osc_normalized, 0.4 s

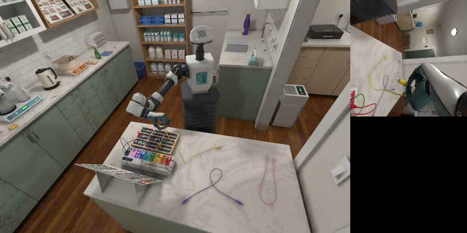R 548 -302 1176, 58 37 -72, -39 91 16, 0, tips 17 38 105, 19 53 107, 7 45 62, -10 43 56, -22 42 50. Base. Camera 1229 -231 1898, -74 -1 -68, 7 99 -9

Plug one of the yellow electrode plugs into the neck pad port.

[-0.015, -0.011, 0.004, 0.005, -0.002, 0.000, 0.99, 0.000, 0.000, 0.000, 0.000, 0.000, 0.000, 0.000, 0.000, 0.000, 0.000, 0.000, 0.000, 0.000, 0.000, 0.000, 0.087, 0.135, -0.136]
